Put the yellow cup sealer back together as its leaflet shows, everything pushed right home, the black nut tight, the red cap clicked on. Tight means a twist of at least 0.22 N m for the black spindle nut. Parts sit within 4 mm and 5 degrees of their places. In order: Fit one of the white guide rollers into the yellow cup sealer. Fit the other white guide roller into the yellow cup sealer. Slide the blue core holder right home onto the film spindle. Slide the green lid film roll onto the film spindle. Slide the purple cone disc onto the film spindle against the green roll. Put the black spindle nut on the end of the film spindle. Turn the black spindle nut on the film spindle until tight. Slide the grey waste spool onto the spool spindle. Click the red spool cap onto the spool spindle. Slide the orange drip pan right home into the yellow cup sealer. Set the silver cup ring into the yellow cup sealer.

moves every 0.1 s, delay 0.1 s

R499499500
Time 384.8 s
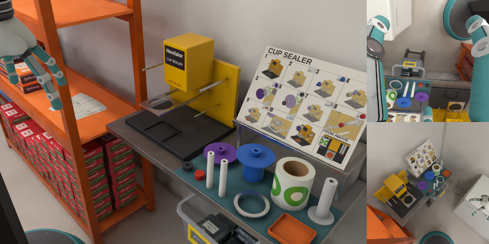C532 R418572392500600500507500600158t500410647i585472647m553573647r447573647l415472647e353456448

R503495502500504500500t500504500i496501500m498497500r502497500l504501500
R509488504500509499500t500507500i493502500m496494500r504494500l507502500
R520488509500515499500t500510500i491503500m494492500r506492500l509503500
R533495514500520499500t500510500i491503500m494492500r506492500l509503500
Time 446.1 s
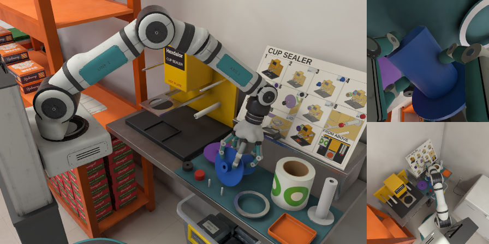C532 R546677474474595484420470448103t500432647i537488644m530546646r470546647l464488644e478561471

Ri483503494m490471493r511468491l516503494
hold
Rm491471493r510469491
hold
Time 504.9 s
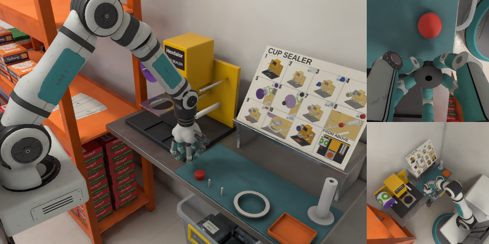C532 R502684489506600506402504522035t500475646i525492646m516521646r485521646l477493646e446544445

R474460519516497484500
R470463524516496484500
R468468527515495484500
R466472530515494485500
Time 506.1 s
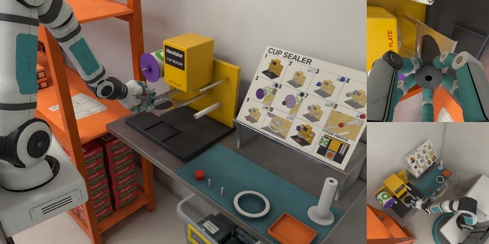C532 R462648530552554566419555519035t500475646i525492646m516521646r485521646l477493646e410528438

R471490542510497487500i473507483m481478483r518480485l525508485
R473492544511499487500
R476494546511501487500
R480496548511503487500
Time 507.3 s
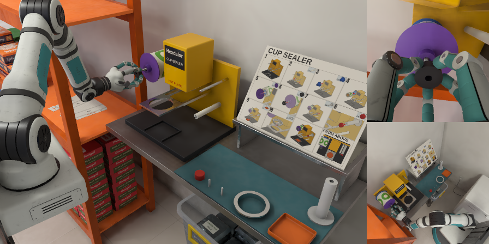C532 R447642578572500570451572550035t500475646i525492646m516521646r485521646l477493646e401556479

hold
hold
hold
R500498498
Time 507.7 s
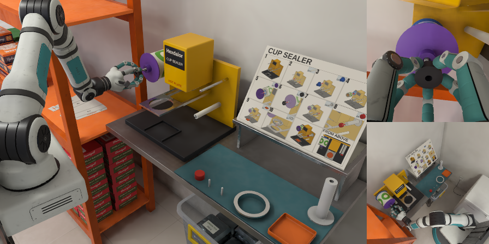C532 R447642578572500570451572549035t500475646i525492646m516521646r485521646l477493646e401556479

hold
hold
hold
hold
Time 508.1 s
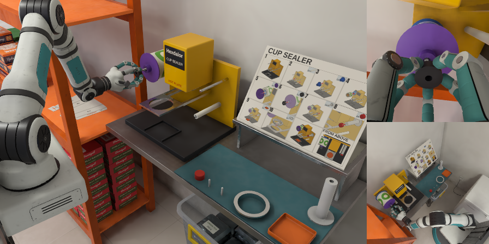C532 R447642578572501570451572549035t500475646i525492646m516521646r485521646l477493646e401556478

hold
hold
R503497503501500499500
R507496507
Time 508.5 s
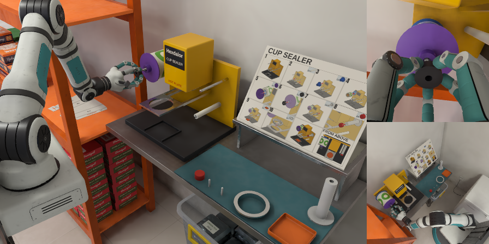C532 R447642578572501570451572549035t500475646i525492646m516521646r485521646l477493646e401556478

R508498507
R506499505
R505499504
R506498504
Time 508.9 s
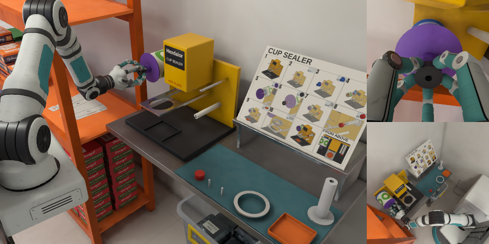C532 R450641581572499570452572550035t500475646i525492646m516521646r485521646l477493646e403557480

R504498502
hold
hold
hold
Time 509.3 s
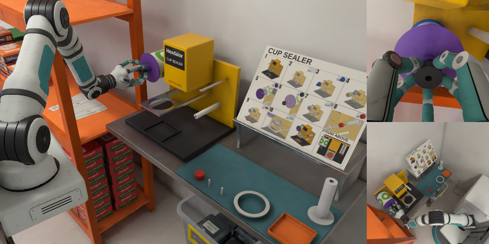C532 R451641582572500570452572550035t500475646i525492646m516521646r485521646l477492646e403558480

hold
hold
hold
hold
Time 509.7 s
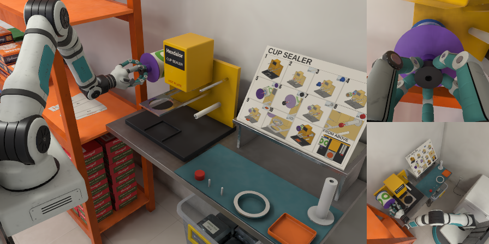C532 R451641582572500570452572550035t500475646i525492646m516521646r485521646l477492646e403558480

hold
hold
R501499500516500515500
R501499500531500530500
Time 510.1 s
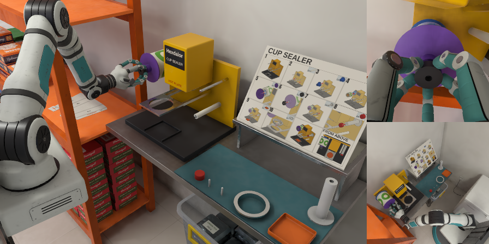C532 R451641582572500570452572550035t500475646i525492646m516521646r485521646l477492646e403558480

R501499500536500534500
R501499501537500535500t501520489i473508484l525507485
R501499501537499535500
R501498501537499535500
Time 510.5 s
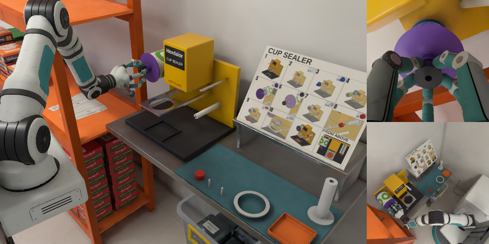C532 R451641582572499569431511572035t500475646i525492646m516521646r485521646l477492646e403558480

R501498501537500536500
R501498501537500536500
R501498501537499535500
R501498501537499535500
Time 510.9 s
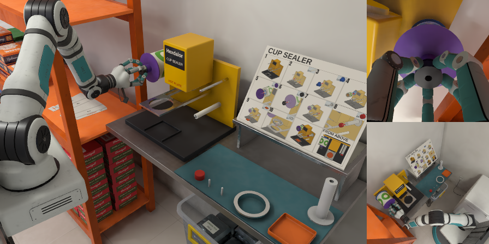C532 R451641582572500569446438557035t500475646i525492646m516521646r485521646l477492646e403558480

R501498501537500535500
R501498501537500535500
R501497501538500535500
R501497501538499535500
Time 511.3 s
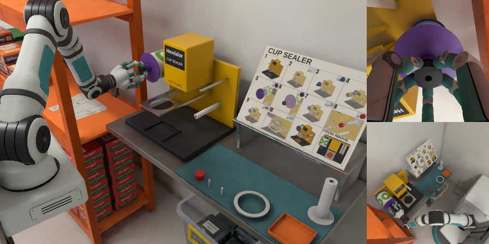C532 R451642582572500569490401510035t500475646i525492646m516521646r485521646l477492646e403558480

R501497501537499535500
R501497501537500535500
R501497501538500535500
R501497501538500535500
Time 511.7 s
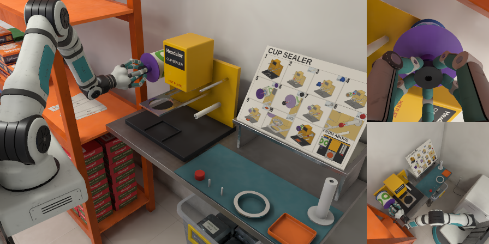C532 R451642582572500570541419458035t500475646i525492646m516521646r485521646l477492646e403558480

R501497501537500535500
R501497500537499535500
R501497500538499535500
R501497500537500535500
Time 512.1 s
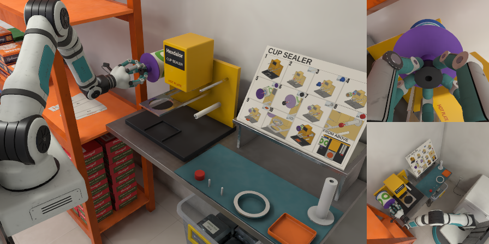C532 R451642583572500570569483429035t500475646i525492646m516521646r485521646l477492646e404558480

R501497500537500535500
R502497500537500535500
R502497500537500535500
R502497500538500535500
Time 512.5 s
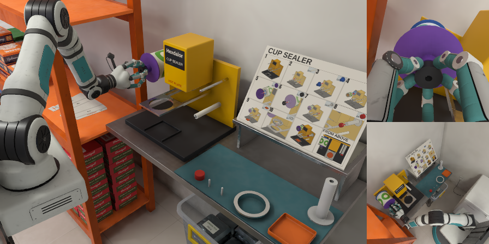C532 R451641583572500570558556441035t500475646i525492646m516521646r485521646l477492646e404558480

R502498500538500535500
R502498500537500535500
R502498500537500535500
R502498500527500526500
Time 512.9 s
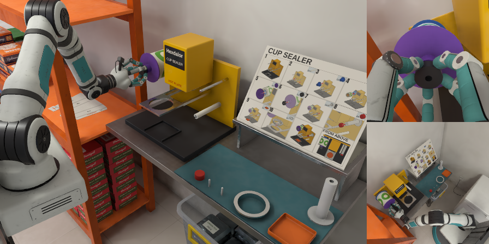C532 R451641583572499570514598486035t500475646i525492646m516521646r485521646l477492646e403558480

R502498500513500512500
hold
hold
Rt501514493i480505490m486484489r514486491l518506491
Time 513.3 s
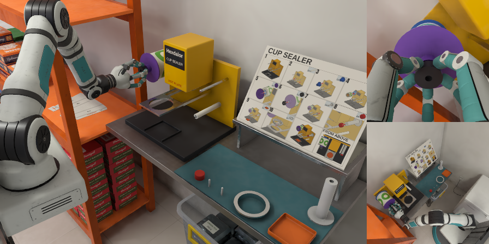C532 R451641583572499570491599510036t500475646i525492646m516521646r485521646l477492646e403558480

Rt500504499i494501498m496495498r504496498l505502498
Rt500499500i501500500m500500501r499500500l499500500
Rm500501500
Rr500500499
Rt500499500i500500499m500500499r500501500l500499500
Rt500497500i502499500m501502500r499503500l497499500
Rt500492500i507497500m504505500r496506500l492497500
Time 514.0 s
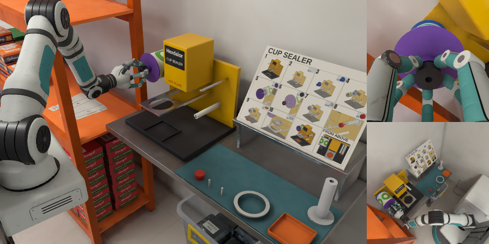C532 R452641583572499570491599511040t500473646i527492646m517523647r483522646l475492646e404558480

Rt500491500i509496501m505508500r495508500l489497500
R499499498i506498500m504505499r496505500l492498500
Rm502502500l496499500
hold
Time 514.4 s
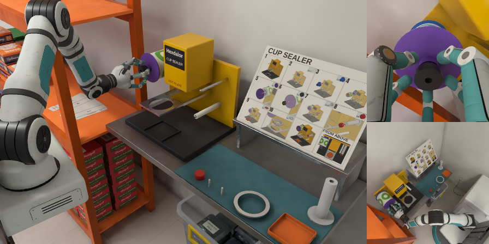C532 R452641583572499570491599511056t500464646i534489646m521529646r479529646l466489646e404558480

R500499498496500497500
R500499498482500484500
R500498499469500470500
R499498499464500465500
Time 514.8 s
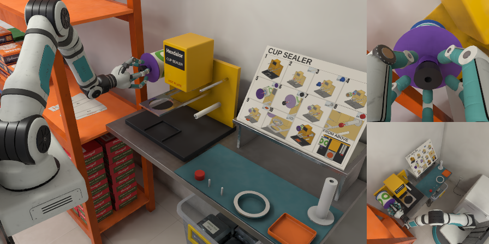C532 R452641583572500570501600498058t500463646i535489646m522529647r478530646l465489646e404558480

R499499498464500465500
R499499498463500464500
R500498498463501464500
R500498499463501464500
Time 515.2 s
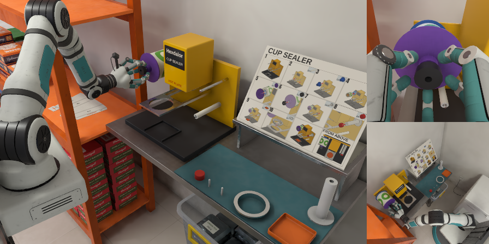C532 R451641583572500570550570449057t500463646i535489646m522529647r478530646l465489646e404558480

R500499499463500465500
R500499498463500465500
R500498498463500464500
R499498498463500464500
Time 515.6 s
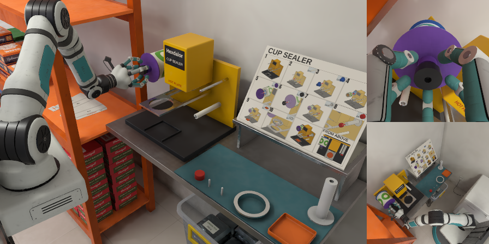C532 R451641583572500569569498428057t500463646i535489646m522529647r478530646l465489646e404558480

R499499498463500465500
R500499498463501465500
R500498498463501464500
R499498499463500464500
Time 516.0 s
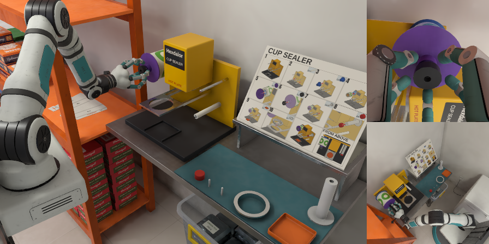C532 R451641583572500569548428450058t500463646i535489646m522529647r478530646l465489646e404558480

R499499499463500465500
R500499498463500465500
R500498498463500464500
R500498498463501464500
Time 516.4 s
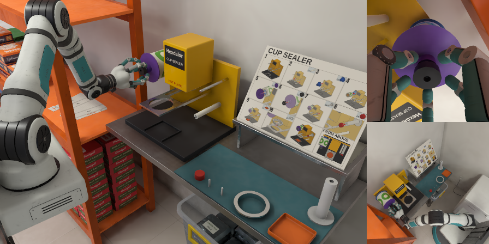C532 R451641583572500570498400502058t500463646i535489646m522529647r478530646l465489646e404558480

R500499498463501465500
R499499499463500465500
R499498499463500464500
R500498498463501464500
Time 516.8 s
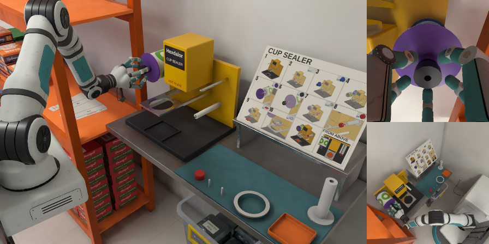C532 R451641583572500570449432552057t500463646i535489646m522529647r478530646l465489646e403558480

R500499498463501464500
R499499498463500465500t500501500m499499500r501500500l501500500
R499499499463500465500i499500500r501499500
R500498499463500464500i501500500m499500500r500500501l500500501
